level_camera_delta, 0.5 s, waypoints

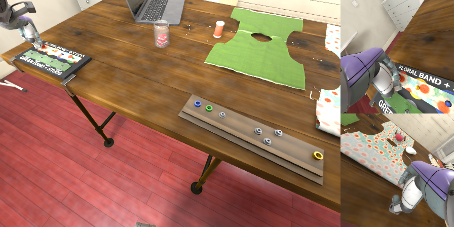R 576 275 1, 1 100 0, 54 0 84, 19, tips 17 23 106, 17 71 108, 6 43 74, -10 40 66. L -489 336 547, -2 100 3, 45 4 -89, 0, tips 17 -39 107, 19 -52 108, 7 -44 74, -10 -40 66. Base. Head 11 55. Camera 356, 0 82 57, 100 0 0

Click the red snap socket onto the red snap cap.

R500500500500500500499t500500501i499500500m500500500r500500499 L499518498t501497498i501504498m500500497r500500497 B500500500
